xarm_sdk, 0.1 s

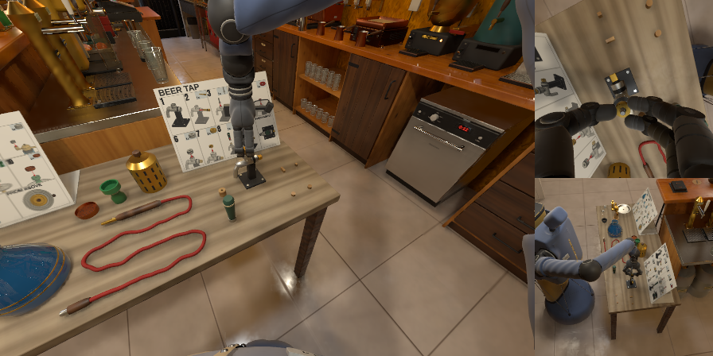R 662 90 139, 0 0 -100, -100 -8 0, 12, tips 0 -22 158, 15 14 160, -15 12 160. Head 2 45. Camera 137 1 540, 71 3 -71, 4 -100 0
arm.set_servo_cartesian([662.2, 89.7, 139.2, -180.0, -0.1, -85.1])
arm.set_gripper_position(68)
arm.move_thumb(0.0, -21.7, 157.9)
arm.move_index(15.2, 14.0, 160.4)
arm.move_middle(-15.2, 12.0, 160.4)
head.move(2.2, 44.7)

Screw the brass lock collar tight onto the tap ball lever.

arm.set_servo_cartesian([663.4, 88.7, 137.1, -180.0, 0.0, -108.6])
arm.set_gripper_position(0)
arm.move_thumb(0.0, -17.2, 155.9)
arm.move_index(15.2, 8.8, 157.3)
arm.move_middle(-15.2, 7.6, 158.0)
